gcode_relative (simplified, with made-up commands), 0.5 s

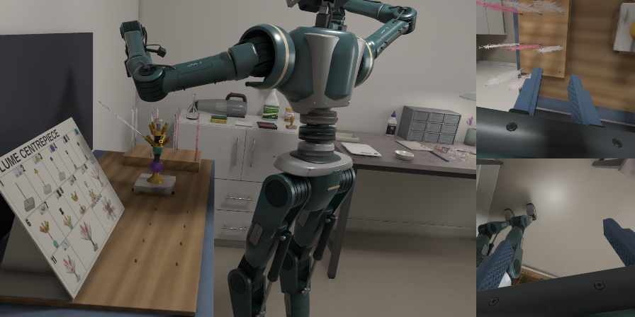R 313 -475 502, 0 0 -100, 0 -100 0, 110. L 485 338 315, 10 -33 -94, -59 74 -32, 32. Base. Camera -784 1070 548, 69 -66 -30, -66 -74 11

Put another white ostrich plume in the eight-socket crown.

T2 G91 G1 X11.5 Y-28.5 Z-19.3 A12.1 B-2.2 C-35.4 S32.1
